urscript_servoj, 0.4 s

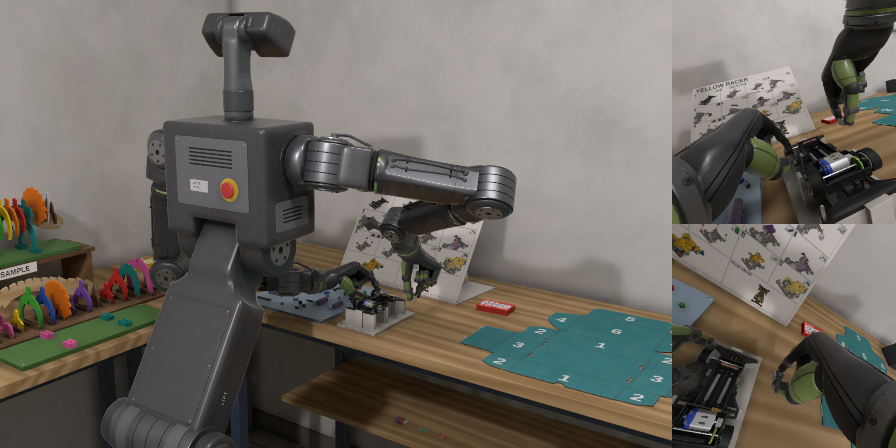R joints 75 62 -113 131 20 -68 105, 383 -225 67, 1 9 -100, 98 -21 -1, 6, tips 15 31 124, 16 59 126, 7 45 64, -10 43 57, -22 41 51. L joints 4 15 -62 101 -66 -33 101, 383 -105 46, 51 -56 -65, -75 7 -65, 8, tips 17 -31 124, 16 -63 125, 7 -45 62, -10 -43 56, -22 -41 51. Torso joints 457. Base. Camera -1182 -1092 664, 80 56 -23, 57 -82 0
servoj([1.3018, 1.0904, -1.9646, 2.2926, 0.3416, -1.1925, 1.8365]) # right
rq_move(240) # right
set_thumb([0.015, 0.031, 0.124]) # right
set_index([0.016, 0.059, 0.126]) # right
set_middle([0.007, 0.045, 0.064]) # right
set_ring([-0.010, 0.043, 0.057]) # right
set_little([-0.022, 0.041, 0.051]) # right
servoj([0.0689, 0.2586, -1.0757, 1.7703, -1.1504, -0.5790, 1.7708]) # left
rq_move(235) # left
set_thumb([0.017, -0.031, 0.124]) # left
set_index([0.016, -0.063, 0.125]) # left
set_middle([0.007, -0.045, 0.062]) # left
set_ring([-0.010, -0.043, 0.056]) # left
set_little([-0.022, -0.041, 0.051]) # left
set_torso([0.457])
set_base([0.000, 0.000, 0.0000])

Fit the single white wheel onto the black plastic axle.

servoj([1.3489, 1.0592, -1.8674, 2.1315, 0.8663, -1.1437, 1.8182]) # right
rq_move(255) # right
set_thumb([0.016, 0.040, 0.122]) # right
set_index([0.017, 0.051, 0.123]) # right
set_little([-0.021, 0.041, 0.051]) # right
servoj([0.0711, 0.2420, -1.0790, 1.7586, -1.1513, -0.5815, 1.7642]) # left
rq_move(255) # left
set_thumb([0.018, -0.048, 0.119]) # left
set_index([0.018, -0.046, 0.120]) # left
set_little([-0.021, -0.041, 0.051]) # left
set_base([0.000, 0.000, 0.0003])
